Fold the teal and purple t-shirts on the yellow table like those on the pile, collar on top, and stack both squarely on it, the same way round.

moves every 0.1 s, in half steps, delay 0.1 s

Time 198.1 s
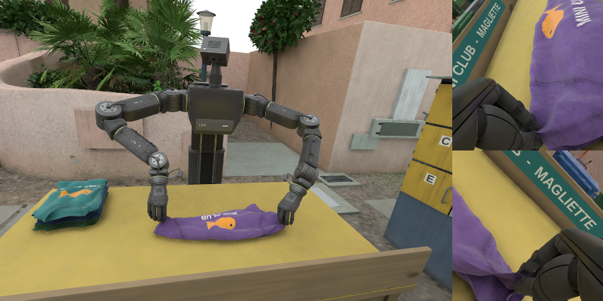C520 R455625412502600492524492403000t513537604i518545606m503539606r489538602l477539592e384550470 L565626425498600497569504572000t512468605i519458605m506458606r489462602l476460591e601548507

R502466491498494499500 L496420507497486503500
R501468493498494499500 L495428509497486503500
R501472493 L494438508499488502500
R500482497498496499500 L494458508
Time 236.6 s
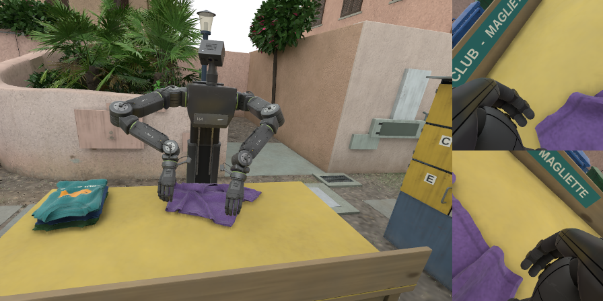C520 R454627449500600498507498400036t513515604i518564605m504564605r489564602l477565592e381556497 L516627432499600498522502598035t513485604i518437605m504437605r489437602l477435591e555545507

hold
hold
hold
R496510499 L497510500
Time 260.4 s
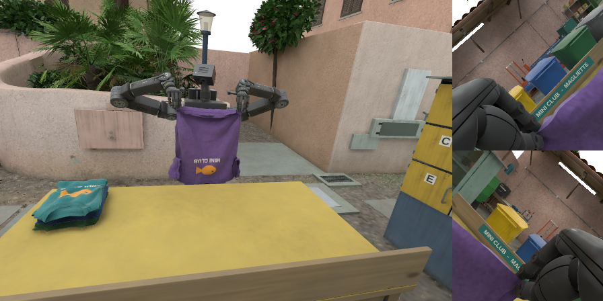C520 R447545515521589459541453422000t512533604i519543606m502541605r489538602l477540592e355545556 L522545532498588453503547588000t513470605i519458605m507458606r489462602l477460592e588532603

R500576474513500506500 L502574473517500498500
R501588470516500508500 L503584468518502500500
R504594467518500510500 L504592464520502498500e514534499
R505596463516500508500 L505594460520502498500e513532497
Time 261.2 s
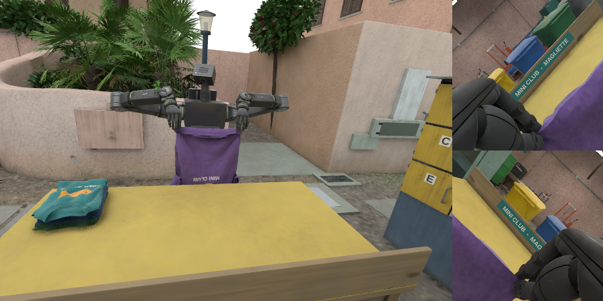C520 R449570506514595474544470415000t512534604i519543606m502541605r489538602l477540592e357552550 L523570523499595470505530595000t513470605i519458605m507458606r489462602l477460592e588539594

R507564464509500505500 L505564465510500500500
R503544474 L505544475
R500524484
L499510492501500498500
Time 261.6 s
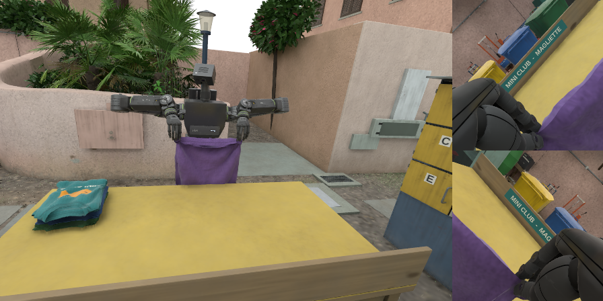C520 R450580501511597478545475414000t512534604i519543606m502541605r489538602l477540592e359553548 L525580518498597475505525597000t513470605i519458605m507458606r489462602l477460592e588542590

L498504496
hold
hold
hold
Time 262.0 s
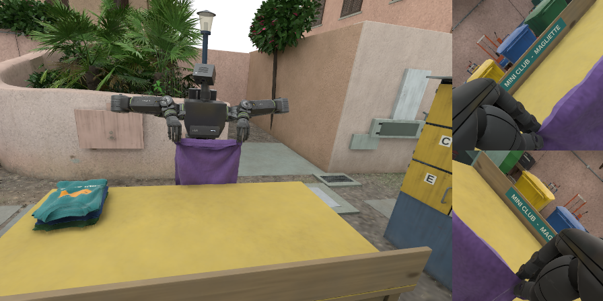C520 R450580501511597478545475414000t512534604i519543606m502541605r489538602l477540592e359553548 L525580518499597476505524597000t513470605i519458605m507458606r489462602l477460592e587542590

hold
R499504494 L499504494
R501504493 L501504493
hold
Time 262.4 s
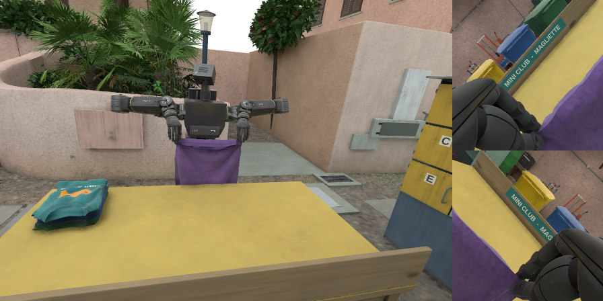C520 R450580501511597478545475414000t512534604i519543606m502541605r489538602l477540592e359553547 L525580517499597476505524597000t513470605i519458605m507458606r489462602l477460592e587542590

hold
hold
hold
hold
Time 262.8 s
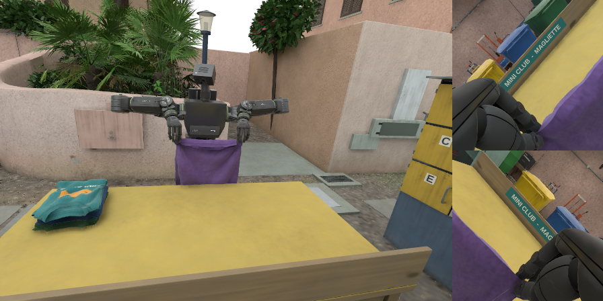C520 R450580501511597478545475414000t512534604i519543606m502541605r489538602l477540592e359553547 L525580517499597476505524597000t513470605i519458605m507458606r489462602l477460592e587542590

hold
hold
hold
hold
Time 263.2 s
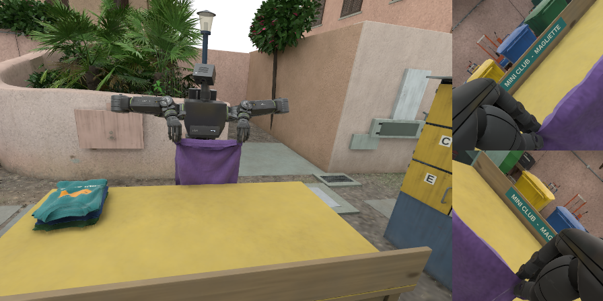C520 R450580501511597478545475414000t512534604i519543606m502541605r489538602l477540592e359553547 L525580517499597476505524597000t513470605i519458605m507458606r489462602l477460592e587542590

hold
hold
hold
hold
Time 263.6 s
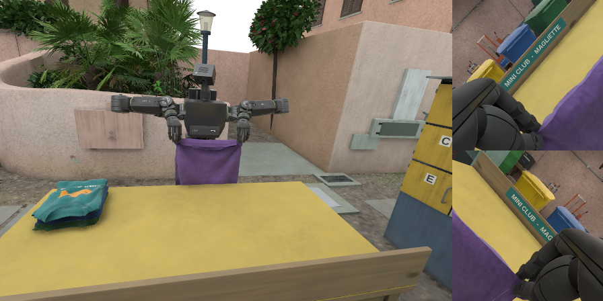C520 R450580501511597478545475414000t512534604i519543606m502541605r489538602l477540592e359553547 L525580517499597476505524597000t513470605i519458605m507458606r489462602l477460592e587542590

hold
hold
hold
hold
hold
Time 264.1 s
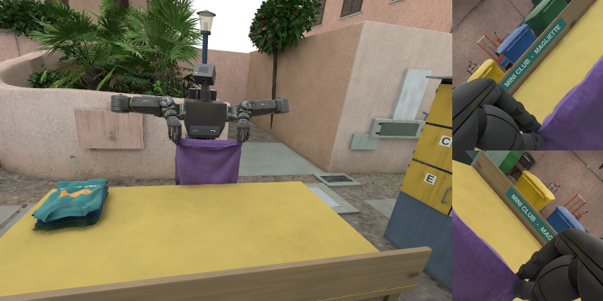C520 R450580501511597478545475414000t512534604i519543606m502541605r489538602l477540592e359553547 L525580517499597476505524597000t513470605i519458605m507458606r489462602l477460592e587542590

B501500500
B507500500
B516500500
B528500501
B538500501
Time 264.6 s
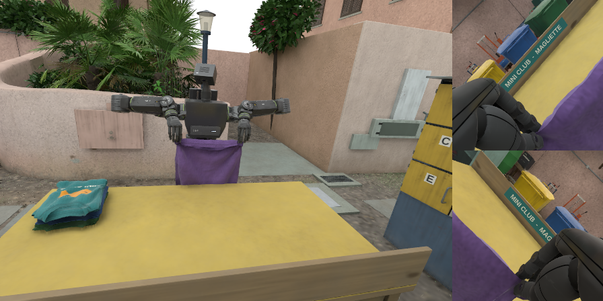C520 R453580495511597478545475414000t512534604i519543606m502541605r489538602l477540592e360553543 L528581512498597476505524597000t513470605i519458605m507458606r489462602l477460592e588541584

B547500500
R483502502501500498500 B551500499
B555500499
B558500499
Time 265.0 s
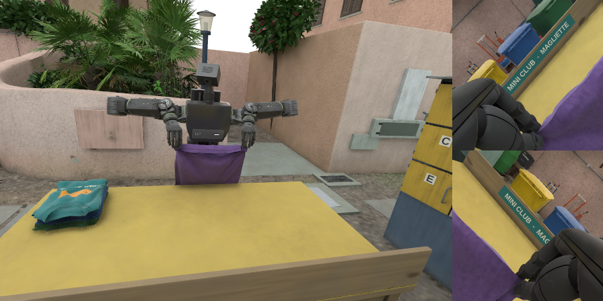C520 R455581477511597478545475414000t512534604i519543606m502541605r489538602l477540592e361554530 L530580493499597476505524597000t513470605i519458605m507458606r489462602l477460592e591540568

L500502500 B561500499
B560500499
B557500499
B553500500
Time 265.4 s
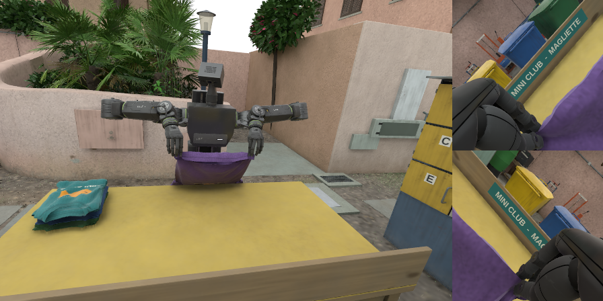C520 R461581449511597479544476414000t512534604i519543606m502541605r489538602l477540592e368554500 L536581465499597476505524597000t513470605i519458605m507458606r489462602l477460592e597540538

B547500500
B539499500
B530499499
B520499500
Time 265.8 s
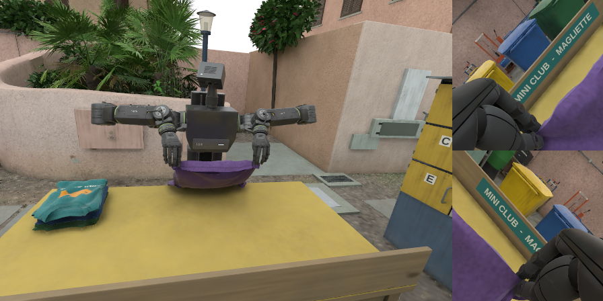C520 R463582431511597480544477413000t512534604i519543606m502541605r489538602l477540592e371553486 L538582448499597477505523597000t513470605i519458605m507458606r489462602l477460592e601541525

B509500501
hold
hold
hold
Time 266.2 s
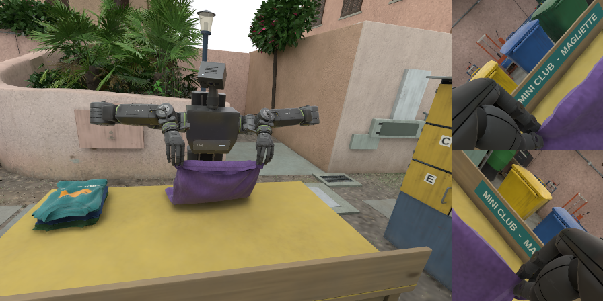C520 R466580432511597478545476414000t512534604i519543606m502541605r489538602l477540592e373552480 L541580448498597475505525597000t513470605i519458605m507458606r489462602l477460592e604542523

hold
hold
hold
hold
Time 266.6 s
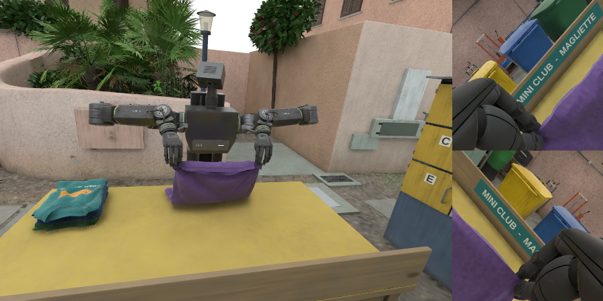C520 R465581430511597479545476414000t512534604i519543606m502541605r489538602l477540592e373552480 L540581447499597476505524597000t513470605i519458605m507458606r489462602l477460592e603541523

hold
hold
hold
hold
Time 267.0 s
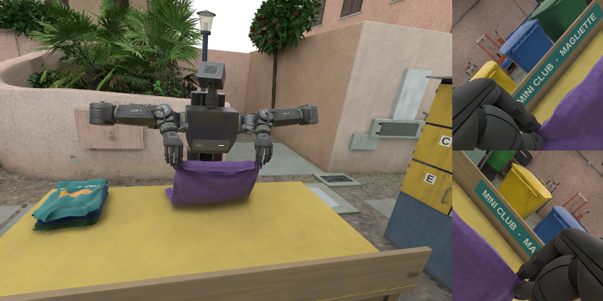C520 R465581431511597479545476414000t512534604i519543606m502541605r489538602l477540592e373552480 L540580447499597476505524597000t513470605i519458605m507458606r489462602l477460592e603541523

hold
hold
R497502503 L497500503
hold
hold
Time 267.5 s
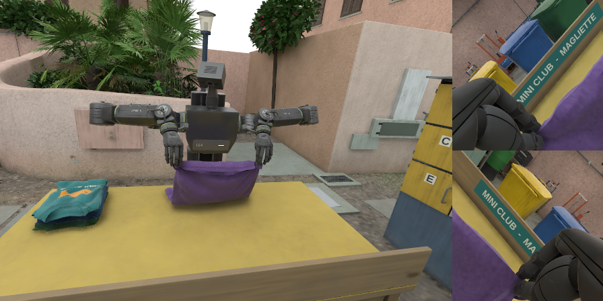C520 R465581431511597479544476414000t512534604i519543606m502541605r489538602l477540592e373552480 L540581447499597476505524597000t513470605i519458605m507458606r489462602l477460592e603541523

hold
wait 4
R498508490 L498510490
R501518480502500501500 L501518480503500500500
R504528467504500501500 L504528467
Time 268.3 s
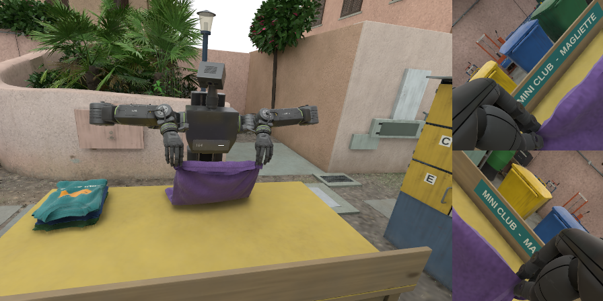C520 R465581430511597479545476414000t512534604i519543606m502541605r489538602l477540592e373553479 L540581446499597476505524597000t513470605i519458605m507458606r489462602l477460592e603542522

R506536458 L505534460506498499500
R508540452506502502500 L507540454506498499500
R510544451 L508544452506498499500
R509548448505502504500 L509550448506498499500
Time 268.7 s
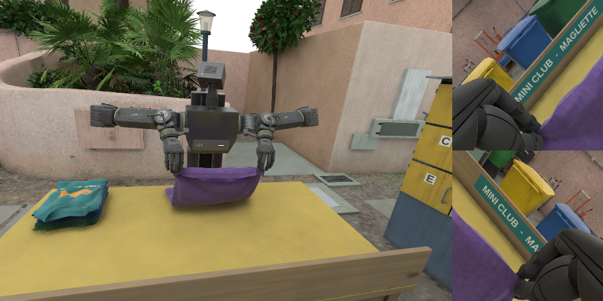C520 R467586424510598481544479413000t512534604i519543606m502541605r489538602l477540592e376554475 L542586440499598479504521598000t513470605i519458605m507458606r489462602l477460592e602544518

R512554445506502502500 L511554446507498501500
R510558444506502502500 L510556444507498501500e487522463
R512562442506502502500 L510560444508498499500
R509564442506502502500 L510564444507496498500
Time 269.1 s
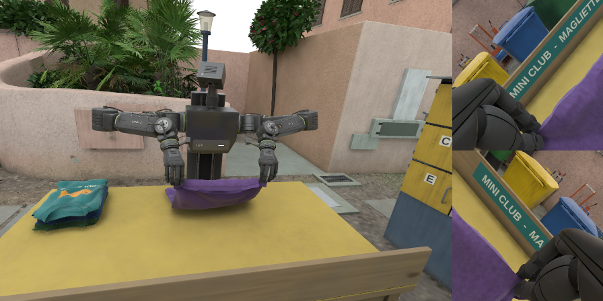C520 R469595415508599485544483412000t512534604i519543606m502541605r489538602l477540592e381556470 L544595431499599483504517598000t513470605i519458605m507458606r489462602l477460592e599546512

R510566444507502504500e562514450 L509566445507496498500
R509570445507502504500e564518451 L509570445506496499500
R509572445506504505500e569516451 L509570445507496501500
R509572448506504502500 L508572447507496501500
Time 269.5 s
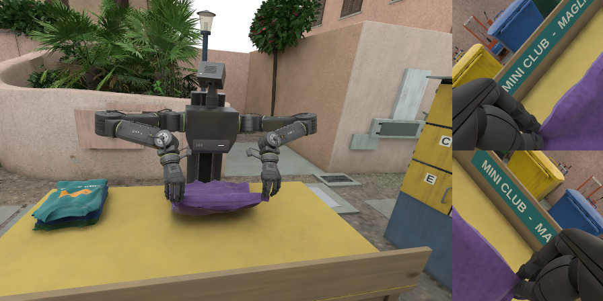C520 R471604407506599488543487411000t512534604i519543606m502541605r489538602l477540592e386558466 L546604423500599487502513599000t513470605i519458605m507458606r489462602l477460592e597549507

R508572450506504502500 L508572450508496499500
R508572452506504502500 L505572453508496499500
R507570454507504504500 L507570457508496499500e469534459
R508568460507504504500 L505568460507496501500
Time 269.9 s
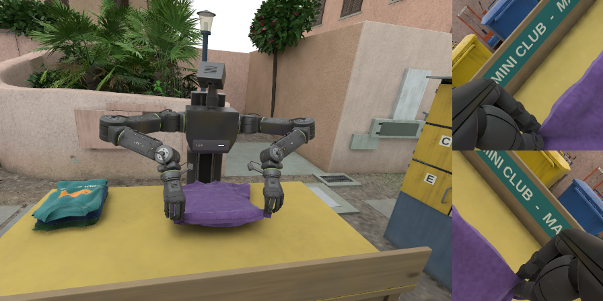C520 R473616397504600493542492409000t512534604i519543606m502541605r489538602l477540592e394563460 L548616413500600492500508600000t512470605i519458605m507458606r489462602l477460592e591555498

R507566464507504504500 L505564465507496501500
R505562468505504504500 L503560468507496501500
R503558471505504504500 L502556473508496499500
R502552476506504502500 L502552476
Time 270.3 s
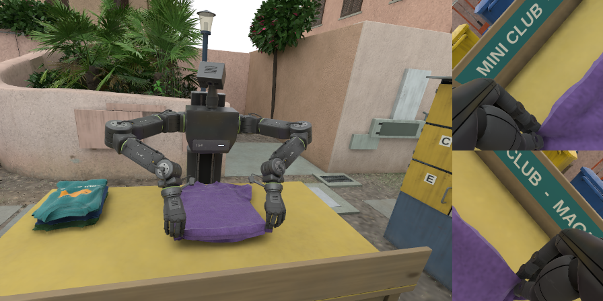C520 R474625392502600497540496408000t512534604i519543606m502542605r489538602l477540592e399566458 L549625408500600496498504600000t512470605i519458605m507458606r489462602l477460592e588558494

R501544480506504502500 L500546482506496499500
R499532489 L499532489
hold
hold
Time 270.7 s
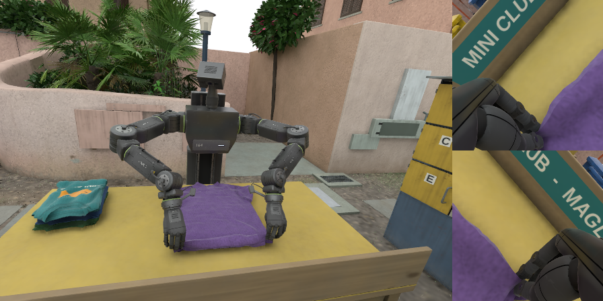C520 R475633388500600500538500408000t512534604i519543606m502542605r489538602l477540592e404569456 L550633404500600500496500600000t512470605i519458605m507458606r489462602l477460592e584562491

R497502503
hold
hold
R499502502t505534480i496478489 L497502503t504469485
R497502500t503523488i498487494m501497497r499506501l499505501 Lt503479491i498509496m497503497r499494501l498494501
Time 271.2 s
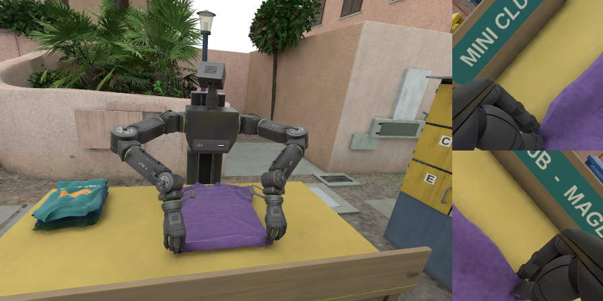C520 R475633387500600500538500408000t512534604i519543606m502541605r489538602l477540592e405570456 L550633404500600500496500600000t512470605i519458605m507458606r489462602l477460592e584563490

R498502499t501500498i499507500m501511500r499515501l498515501 L497500500t501499497i499492500m497491499r499485501l498486502
R498502496t500484500i500518500m500517500r500520500l499526500 L497500497t500513500i499480500m498482500r500476500l500477500
R498502496t501480501i500519500m501519500r501518499l501518500 L498500496t501517500i499480500m499484499r501484500
R499502494t500480501i500516498m501514500 L498502496t500517501i499483499m499485500r501492499l502490499
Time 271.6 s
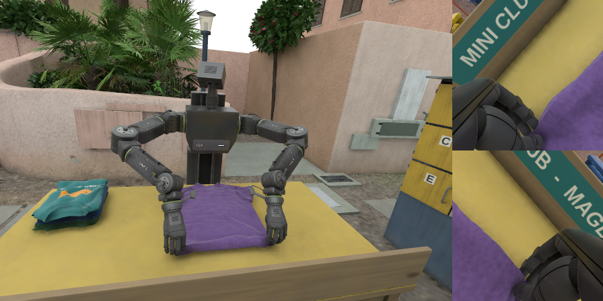C520 R475634386500600500538500407021t512523604i518557606m503557605r489557603l475561593e405570455 L550633403500600500496500600022t513478604i518443606m504444605r489442603l476440593e583563490

R498502496t500491500i500507499m501507500r501507499l502504499 L498502496t500508500i500493500m499493500r501495499l501494499
R499500494t500498500i500501499 L497502497501500498500t500502500i500499500
R498500496r500502500 L498500496r500496500
R498500496 Li500501500
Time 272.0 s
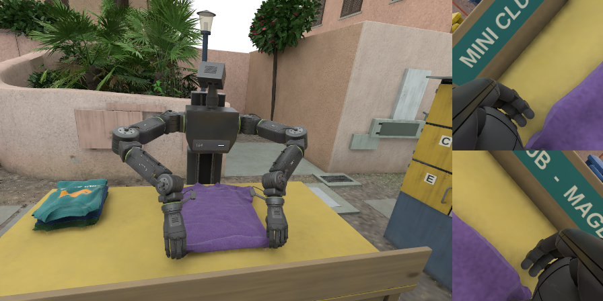C520 R476634385500600500538500408036t512515604i518564605m504563605r490563602l477565592e406570455 L550634402500600500496500600036t513485604i518436606m503437605r490437602l477435592e583563489

R498502496 L498500499
L497502500
R498502499 L497502500
hold
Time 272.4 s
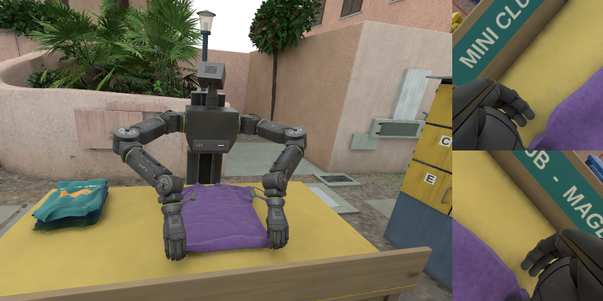C520 R476634384500600500538500408035t512515604i518563605m504563605r490564602l477565592e407570455 L551634401500600500496500600036t513485604i517437605m503437605r489436602l477434592e582563489

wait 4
R496500505
R496500507 L495498509
R497498510 L495498512
hold
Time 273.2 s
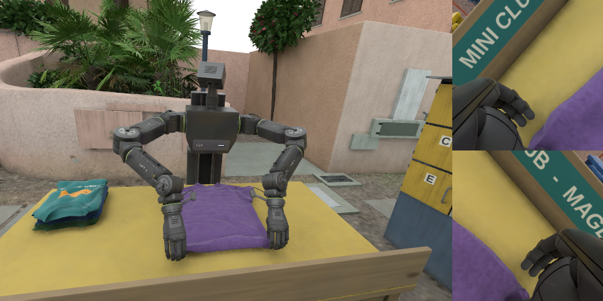C520 R476634384500600500538500408035t512515604i518563605m504563605r490564602l477565592e407570455 L551634401500600500496500600036t513485604i517437605m503437605r489436602l477434592e582563489

R496500507
hold
hold
R496482505500496500500e525490492 L496482505500504500500i500501500r500502500l500503500
R496460505500494500500 L496462505500506500500t500492499i500505499m500502499e497488497
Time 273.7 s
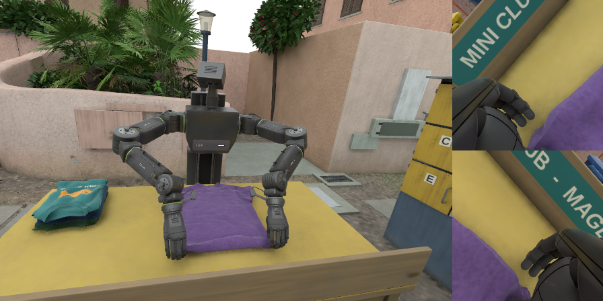C520 R476633385500600500538500408035t512515604i518563605m504563605r490564602l477565592e407570455 L551633401500600500496500600036t513485604i517437605m503437605r489437602l477435592e582563489

R498440506500490500500 L496446502500510500500t500498500i500502500m500502500
R499434507500490500500 L496440502500512500500t500492499i500504500m500503500
R501442508500486500500 L496450502500514500500t500502500i500499500m500501500
R504454511500484500500 L496462505500516500500i500499500
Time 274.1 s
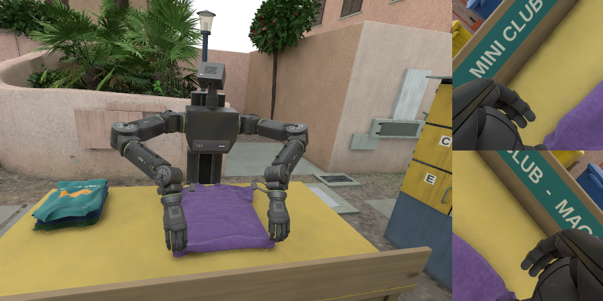C520 R476624385500600500543500410035t512515604i518563605m504563605r490564602l477565592e405565455 L550624401500600500502500600027t513479604i517441605m503439605r489438602l477437592e583558490

R508462519500480500500 L496476505500518500500
R511468530500478500500 L495482506500520500500
R519470547500476500500 L492486506500522500500
R524472562500474500500 L491488508500524500500
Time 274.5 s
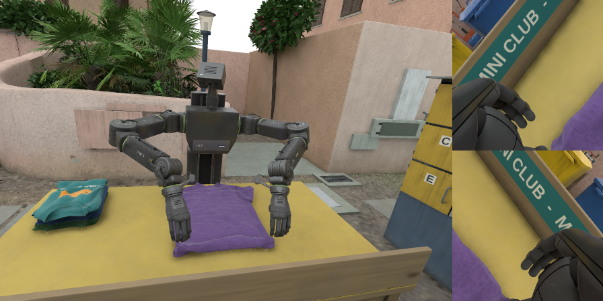C520 R478618389500600500553500415035t512515604i518563605m504563605r490564602l477565592e403563456 L550621401500600500512500599031t513482604i517439605m503439605r489438602l477437592e584557491

R534474578500472500500 L492490509500526500500
R540476593500470500500e511486496 L492490509500528500500
R547478606500468500500 L491490511500528500500
R552480619500468500500 L491492511500528500500
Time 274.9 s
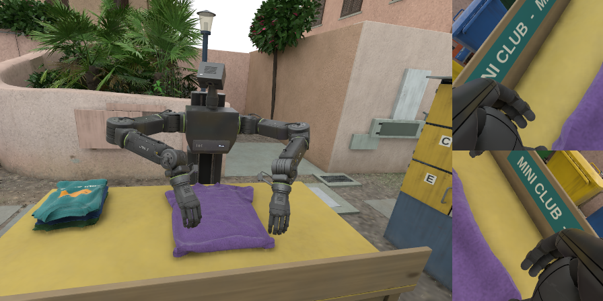C520 R485614402500600499566500425035t512515604i518563605m504563605r490564602l477565592e400560457 L550619401500600500527500596031t513482604i517439605m503439605r489438602l477437592e586558492

R556482627503468500500 L490494512500528500500
R559486632503468500500 L490496512500530500500
R561488633503468500500e542490483 L490494512500530500500
R562492632500466500500 L490496512500530500500
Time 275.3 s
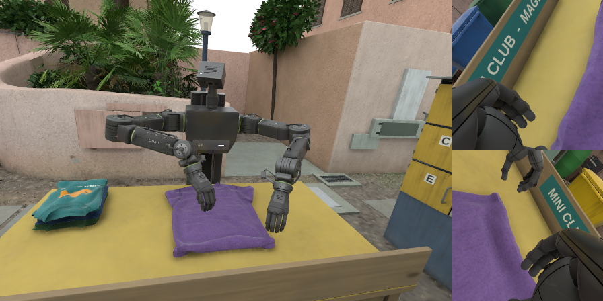C520 R493611419500600499576500436035t512515604i518563605m504563605r490564602l477565592e400559458 L549618402500600500540500592031t513482604i517439605m503439605r489438602l477437592e586559492

R562494626500468500500 L491498511500528500500
R560498622501468498500 L490498510500526500500
R561502618501470498500 L490500510500524500500
R562504619501472498500 L490500510500520500500
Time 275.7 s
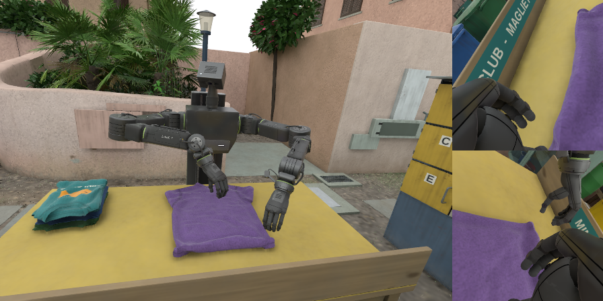C520 R503610438500600499587500450035t512515604i518563605m504563605r490564602l477565592e404557456 L548618404500600500553500585031t513482604i517439605m503439605r489438602l477437592e587562493

R564506620501474498500e588500475 L490500510499518502500
R566508622501476498500 L490500510499516502500
R567510620501476498500 L490502510499516502500
R565514619501476498500 L490502510498516499500
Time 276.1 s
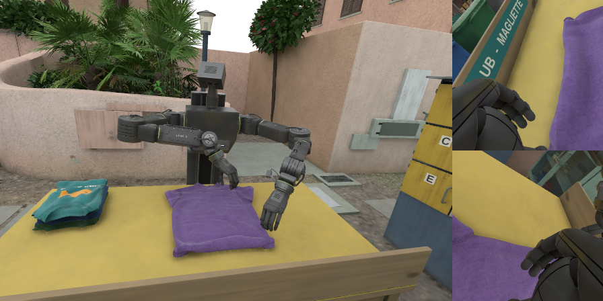C520 R515611459500600499593499464035t512515604i518563605m504563605r490564602l477565592e417557452 L547618404499600500562501578031t513482604i517439605m503439605r489438602l477437592e587564492

R562516613501478498500 L491502508498516499500
R560518609501478498500 L491504508500514500500
R555518600501478498500e608512498 L491504508500514500500
R553520590500478500500e600514502 L491504508500514500500e485516490
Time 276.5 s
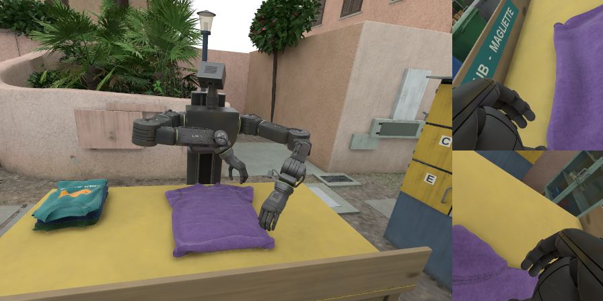C520 R525613476501600500597499475035t512515604i518563605m504563605r490564602l477565592e431559451 L546619405499600500569501573031t513482604i517439605m503439605r489438602l477437592e586566492

R546520577498480499500e591516505 L492504506500514500500
R539522569500480497500e577522507 L492504506500512500500
R531524557500482497500 L493504505499512502500
R527526546501482498500 L495506506498512499500
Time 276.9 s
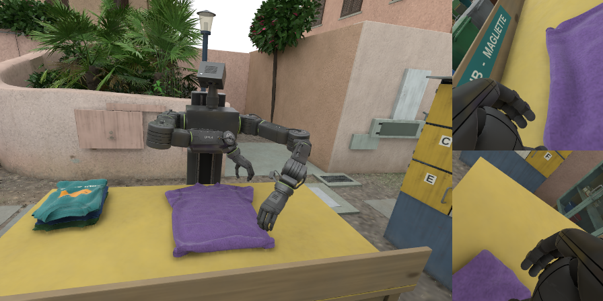C520 R532616487501600499599499486035t512515604i518563605m504563605r490564602l477565592e443561451 L545620405498600499574501567031t513482604i517439605m503439605r489438602l477437592e585566491

R520530535500486500500 L496512505498512499500
R515538526500488500500 L496522505498510499500
R510550519500490500500 L496536505500510500500
R507556514500492500500 L496544505500510500500
